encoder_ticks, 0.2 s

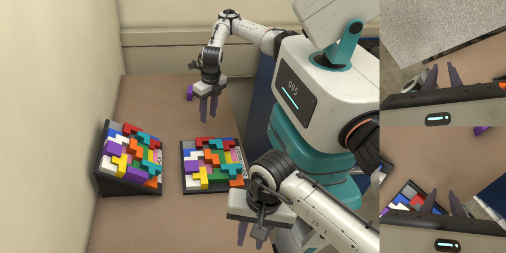R joints 80 70 -83 138 86 -90 -54, 305 -255 71, 0 1 -100, -85 -52 0, 40. L joints 105 72 -95 131 100 -94 -50, 329 281 138, 0 0 -100, 94 -34 0, 31. Torso joints 380. Base. Camera 526 560 778, -13 -73 -67, -99 17 1
2962,2849,1101,3617,3032,1020,1431,40,3238,2866,972,3543,3184,978,1474,31,380,0,0,2048

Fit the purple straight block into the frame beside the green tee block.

2953,2938,1112,3590,3036,1027,1420,37,3239,2865,972,3544,3184,977,1475,31,380,0,0,2048
